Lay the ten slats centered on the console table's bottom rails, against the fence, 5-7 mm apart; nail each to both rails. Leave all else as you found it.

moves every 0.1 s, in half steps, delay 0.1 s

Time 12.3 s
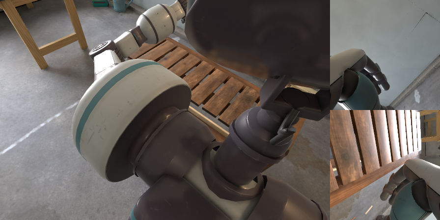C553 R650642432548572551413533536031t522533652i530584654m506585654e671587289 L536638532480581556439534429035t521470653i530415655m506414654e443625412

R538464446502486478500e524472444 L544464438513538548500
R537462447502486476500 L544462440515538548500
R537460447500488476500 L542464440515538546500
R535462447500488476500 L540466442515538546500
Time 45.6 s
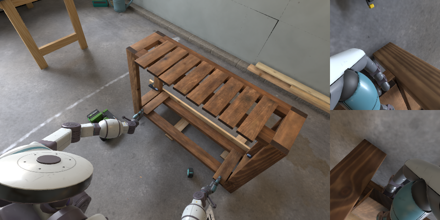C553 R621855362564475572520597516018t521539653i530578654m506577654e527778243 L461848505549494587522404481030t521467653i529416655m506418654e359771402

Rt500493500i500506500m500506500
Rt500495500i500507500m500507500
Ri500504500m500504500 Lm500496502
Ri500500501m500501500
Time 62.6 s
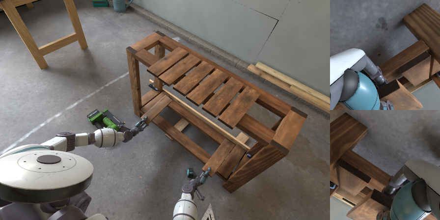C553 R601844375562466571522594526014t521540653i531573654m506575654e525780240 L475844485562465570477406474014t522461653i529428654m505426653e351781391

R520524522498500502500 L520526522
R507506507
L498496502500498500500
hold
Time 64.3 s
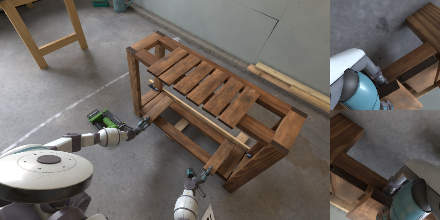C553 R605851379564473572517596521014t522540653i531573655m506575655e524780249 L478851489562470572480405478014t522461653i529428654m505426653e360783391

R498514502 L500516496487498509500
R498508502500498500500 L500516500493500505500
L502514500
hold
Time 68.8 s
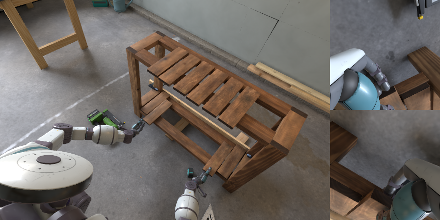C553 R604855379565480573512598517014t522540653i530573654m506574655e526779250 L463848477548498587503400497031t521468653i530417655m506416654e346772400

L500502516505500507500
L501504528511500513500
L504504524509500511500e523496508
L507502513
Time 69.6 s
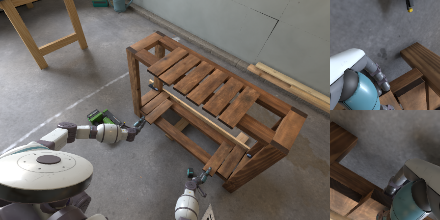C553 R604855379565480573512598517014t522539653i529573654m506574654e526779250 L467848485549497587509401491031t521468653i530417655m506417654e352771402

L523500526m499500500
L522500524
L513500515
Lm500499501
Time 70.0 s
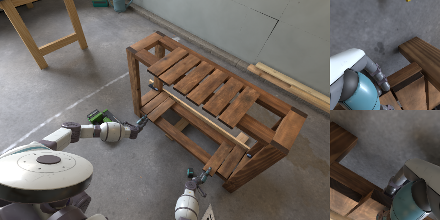C553 R604855379565480573512598517014t522539653i529573654m506574654e526779250 L471848490549497587509401491030t521468653i530417655m505417654e359771403

hold
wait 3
L500502500
hold
hold
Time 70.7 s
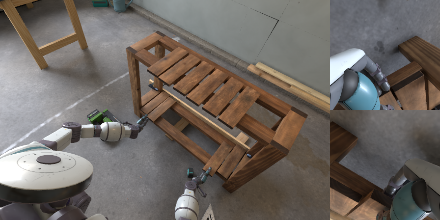C553 R604855379565480573512598517014t522539653i529573654m506574654e526779250 L471848490549497587509401491031t521468653i530417655m505416655e360771403

hold
L496498498
L492498495502500502500
L490498501505500507500
L491498505509500509500
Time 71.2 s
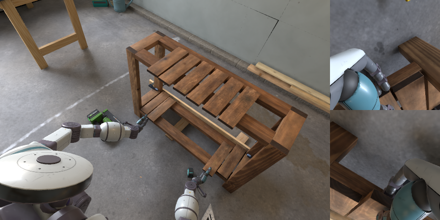C553 R604855379565480573512598517014t522539653i529573654m506574654e526779250 L470848490548497587510401491031t521468653i530417655m505416655e359771403

L495498508507500507500
Rt504531488 L501500506
L507500511
L509502513500500502500
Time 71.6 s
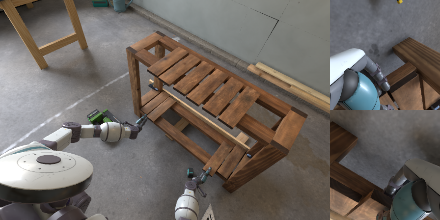C553 R604855379565480573512598517014t522539653i529573654m506574654e526779250 L469848491549495587514402486031t521468653i530417655m505416655e359771403

L505500509
L502500502
L498500496500500498500
L499500490496500496500
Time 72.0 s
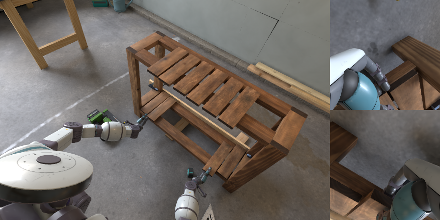C553 R604855379565480573512598517014t521539653i529573654m506574654e526779250 L471848493549496587515402487031t521468653i530417655m505417655e361771403

L508502483487500487500
L518502480482500478500
L516502485486500482500
hold
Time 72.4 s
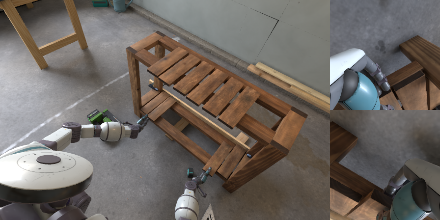C553 R604855379565480573512598517014t521539653i529573654m506574654e526779250 L473848489548498587506400494031t521468653i530417655m505416655e359771402

hold
L504498504
L507498507
L507500509502500502500
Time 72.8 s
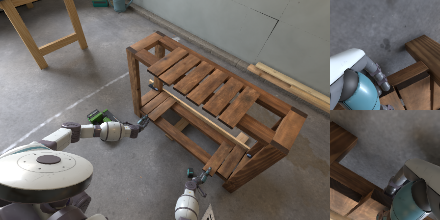C553 R604855379565480573512598517014t521539653i529573654m506574654e526779250 L473848489548498588503400497031t521468653i530417655m505416655e359771402

L505502509
hold
hold
Lm501500500
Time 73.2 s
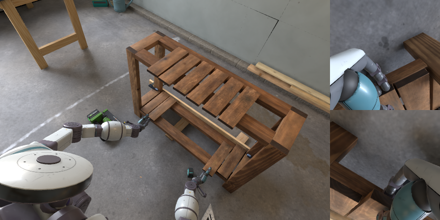C553 R604855379565480573512598517014t521539653i529573654m506574654e526779250 L475848491548498588504400496031t521468653i530417655m505417655e361771403

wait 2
L498500496
L499500492496500496500m499500500
L505502488491500489500
L513502487485500484500
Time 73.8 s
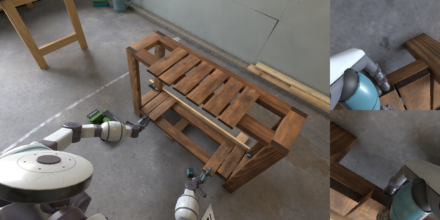C553 R604855379565480573512598517014t521539653i529573654m506574654e526779250 L475848490548499588502400497031t521468653i530417655m506417655e360771403

L513502493489500489500
L510500503
L509500509
L509498511
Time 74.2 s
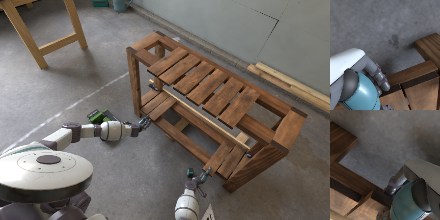C553 R604855379565480573512598517014t521539653i529573654m506574654e526779250 L477849488548501588495400504031t521468653i530417655m505417655e360771402

L507500511
L507500507
hold
Lm501498501
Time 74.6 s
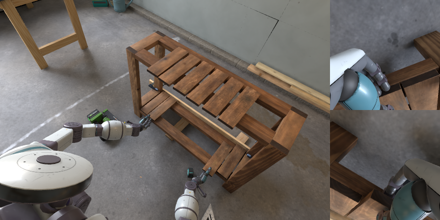C553 R604855379565480573512598517014t521539653i529573654m506574654e526779250 L478849490548501587495400504030t521468653i530417655m506418654e362771403

hold
Lm500497501
R500500500500500500500t503523492i500487495m500494498 Lm500497502
Rt501508498i500495499m500498500
Rt500499500i500501500m500501500 Lm499496502
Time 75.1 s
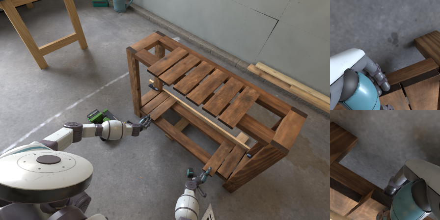C553 R604855379565480573512598516014t521539653i529573654m506574655e526779250 L478849490549501587495400504030t521468653i530417655m506418653e362771403

R500500500502500500500 Lm499496502
Ri500501500m500501500 Lm499496503
Rt500500499i500501500m500501500
Rt500498500i500503500m500503500 Lm500495503
Rt500494500i500508500m500508500
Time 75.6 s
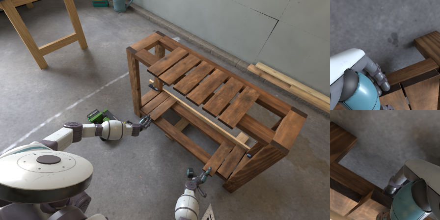C553 R604855379565480573512598517019t521537653i529575655m506576655e526779250 L478849490549502587495400504030t521468653i530417655m506418654e362771403

Ri500508500
Rt500497500i500505500m500504500
Rt500501500 Lm499494503
Rt500501500i501502500
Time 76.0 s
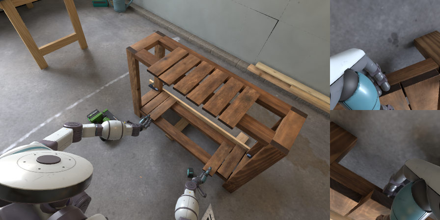C553 R604855379565480573512598517030t521532653i529583654m506583655e525779250 L478849490549502587495400504030t521468653i530417655m506418654e362771403

R500500502 Lm499493503
hold
R496500498
R480500478 Lm500493503
R464500456 Lm500492503
R451500445i500499500
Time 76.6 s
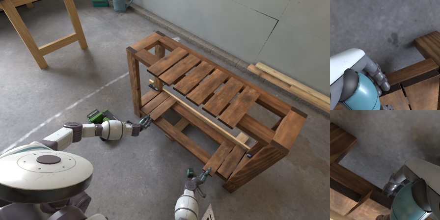C553 R604855378565480573512598517031t521532653i530584654m506583655e526779247 L478849490549502587495400504030t521468653i530417655m506418654e362771403

R451496445500502500500
R470488461496508504500
R494480481489514507500
R505474492485516509500 Lm499492503
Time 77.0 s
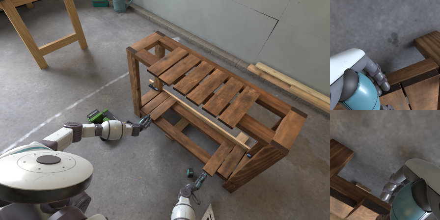C553 R594854366568482571511598515031t521532653i530583654m506583655e527778234 L478849490549501587495400504030t521468653i530417655m506417654e362771403

R505474492485518511500 Lm499492504
R505476494485518511500 Lm499491504
R507478495487518511500
R504486498491512507500e517482512
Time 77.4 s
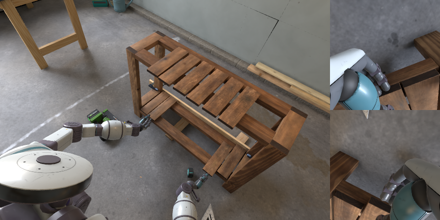C553 R594850363577495564505600503031t521532653i530583654m506583655e533771234 L478849490549501587495400504030t521468653i530417655m506417654e362771403

R502494500
hold
hold
Lm500490503
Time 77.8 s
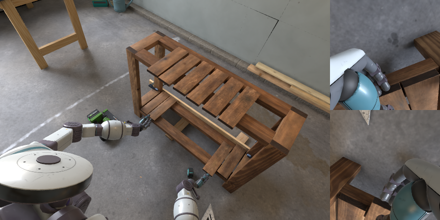C553 R595848363580500560501600499031t521532653i530583654m506583655e535769236 L478849490549502587495400504030t521468653i530417655m506417654e362771403

hold
R500502502
R500504502 Lm500490504
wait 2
Lm499490504
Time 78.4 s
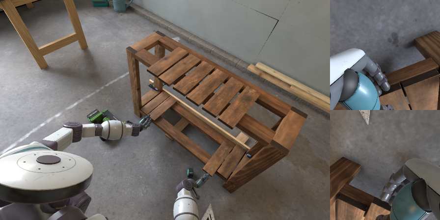C553 R595848363580500560501600499031t521532653i530583654m506583655e535769236 L478849490549501587495400504031t521468653i530417655m506417654e362771403

hold
R501500506502500502500
R502502518507500509500
R504502522509500509500
R505502515504500504500
R511502511500500502500
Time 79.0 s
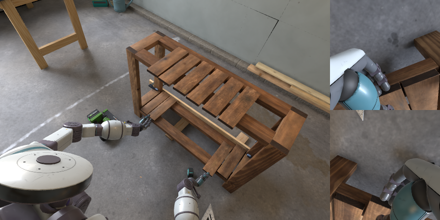C553 R596848366580501560497600503031t521532653i530583654m506583655e535770238 L478849490549502587495400504031t521468653i530417655m506417654e361771403

R518500518
R523500526
R525500529
R523502528
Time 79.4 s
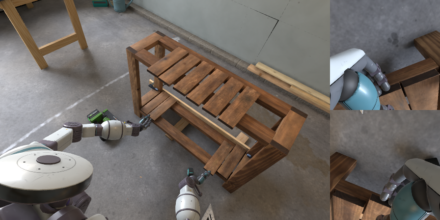C553 R599848370580501560496600503030t521532653i530583654m506583655e535770242 L478849490549502587495400504031t521468653i530417655m506417654e362771403

R523500526 Lm499489504
R518500522
hold
hold
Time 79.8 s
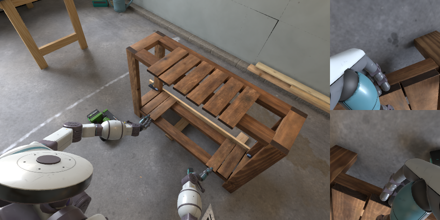C553 R604848375580501560496600503030t521532653i530583654m506583654e535769249 L478849490549502587495400504031t521468653i530417655m506417654e361771403

R500502500
hold
R500502498498500498500
R499500492496500496500
R503500486491500491500 Lm500489504
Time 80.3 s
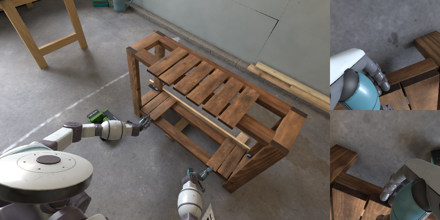C553 R604848375580501560497600503030t521532653i530583654m506583655e535769249 L478849490549502587495400504031t521468653i530417655m506417654e361771403

R516500482484500480500
R522498486484500480500
R514500497491500489500
R509500507
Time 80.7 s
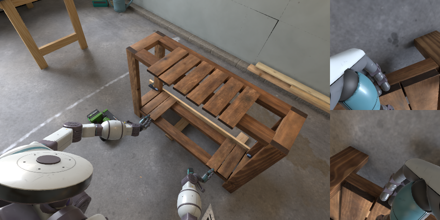C553 R606848372580498560507600494030t521532653i530583654m506583655e535769249 L478849490549502587495400504031t521468653i530417655m506417654e361771403

R507504513
R507502511
R505502507
hold
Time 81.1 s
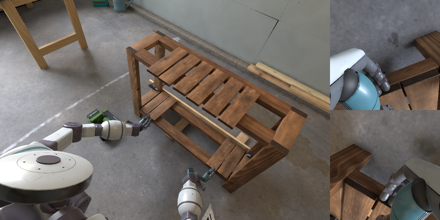C553 R608848374580497560509599492030t521532653i530583654m506583654e535770252 L478849490549501587495400504031t521468653i530417655m506417654e361771403

R500500500m500501500
Lm499488504
R504500502
R508502505
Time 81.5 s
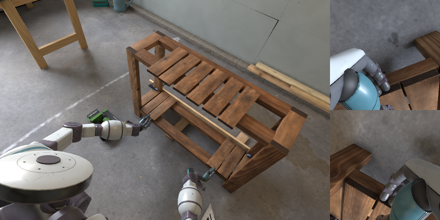C553 R609848374580497560509599492031t521532653i530583654m506583655e535770252 L478849490549501587495400504031t521468653i530417655m506417654e361771403

R509500507
R507500507
R505500507
hold
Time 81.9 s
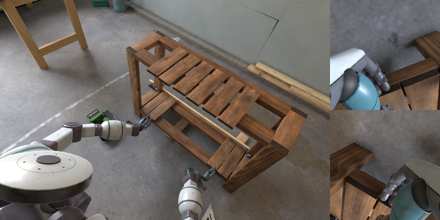C553 R610848375580497560509599492030t521532653i530583654m506583654e535769254 L478849490549502587495400504031t521468653i530417655m506417654e361771403

hold
R498498500 L502500500
R494498495m500501502 L498500498
R496500496 L498500498
